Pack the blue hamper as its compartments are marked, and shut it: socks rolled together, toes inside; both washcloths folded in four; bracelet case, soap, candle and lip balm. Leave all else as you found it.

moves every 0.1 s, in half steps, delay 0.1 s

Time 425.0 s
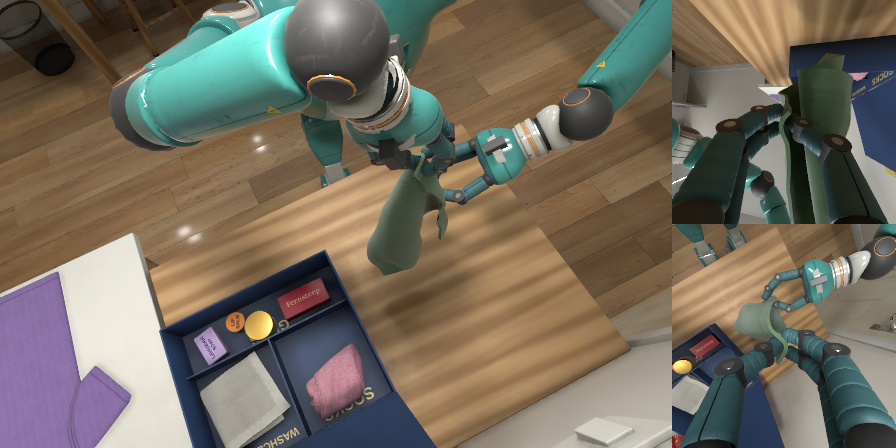C567 R515607312535593515594466492000t500491647i512505647m488506648e437594326 L525655328415550482520500402000t500509648i512492648m488492649e620616397

Lt500490496i500507497m500508496
Lt500485494i500509496m500510495
Lt500483492i500511494m500512494
Li500511495
hold
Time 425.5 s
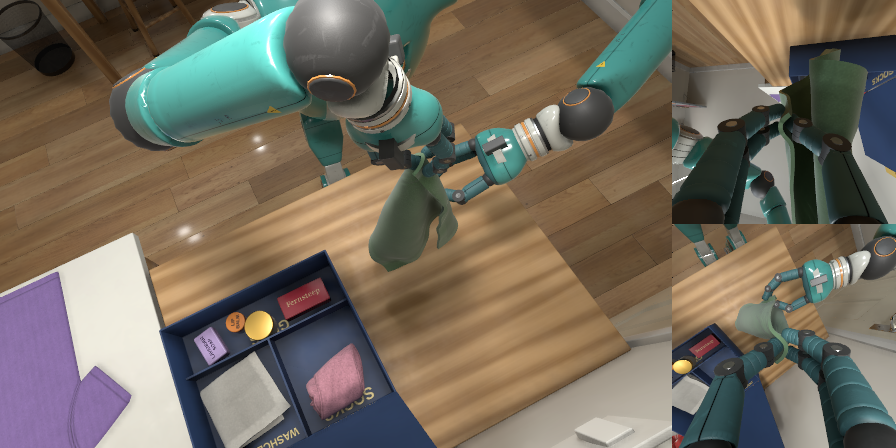C567 R515607312535593515594466492000t500491647i512505647m488506648e437594326 L525655328415550482520500402000t500508647i512494648m488494648e620616397

hold
hold
hold
hold
hold
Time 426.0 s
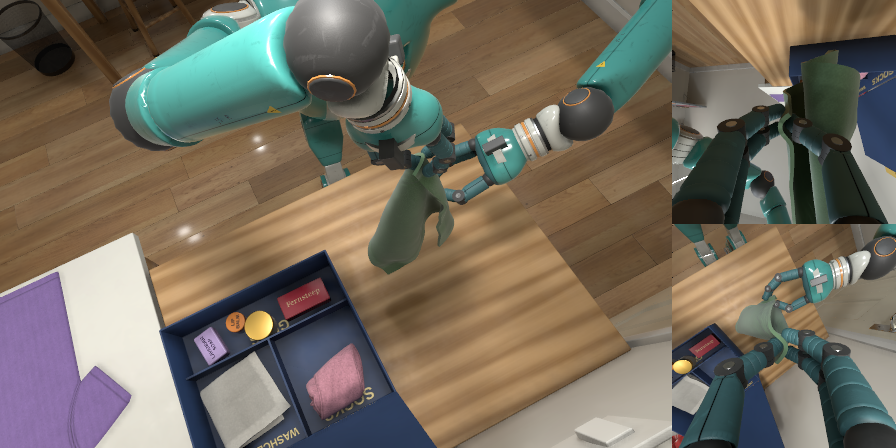C567 R515607312535593515594466492000t500491647i512505647m488506648e437594326 L525655328415550482520500402000t500507647i512494647m488494648e620616397

hold
hold
hold
hold
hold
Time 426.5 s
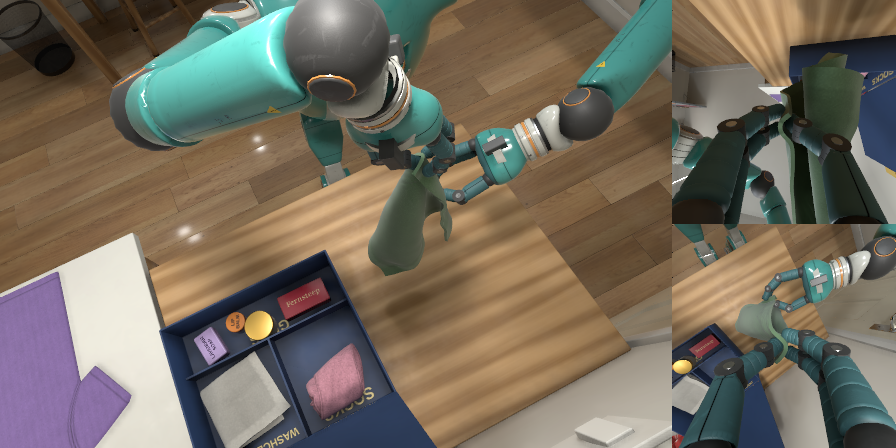C567 R515607312535593515594466492000t500491647i512505647m488506648e437594326 L525655328415550482520500402000t500507647i512494647m488494648e620616397

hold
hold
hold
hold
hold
